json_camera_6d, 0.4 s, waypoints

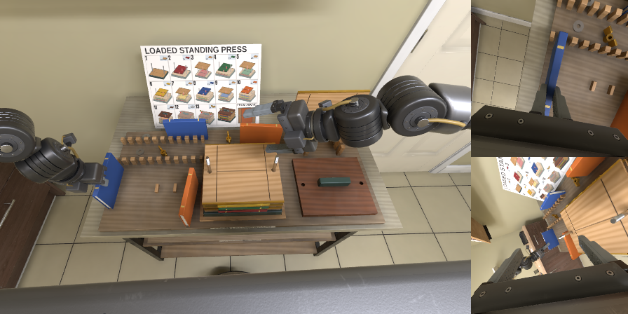R 60 -59 548, -78 3 62, 49 63 60, 110. L -396 75 676, -1 33 95, 100 -2 1, 14. Base. Camera 722, 0 -55 -84
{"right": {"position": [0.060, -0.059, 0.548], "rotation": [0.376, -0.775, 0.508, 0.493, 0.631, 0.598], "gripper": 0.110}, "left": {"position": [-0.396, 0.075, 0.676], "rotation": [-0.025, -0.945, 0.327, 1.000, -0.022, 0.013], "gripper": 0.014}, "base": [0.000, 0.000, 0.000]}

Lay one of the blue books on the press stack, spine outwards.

{"right": {"position": [0.068, -0.106, 0.553], "rotation": [0.394, -0.770, 0.502, 0.647, 0.620, 0.443], "gripper": 0.110}, "left": {"position": [-0.383, 0.055, 0.653], "rotation": [-0.023, -0.944, 0.329, 1.000, -0.026, -0.007], "gripper": 0.007}, "base": [0.000, 0.000, 0.000]}
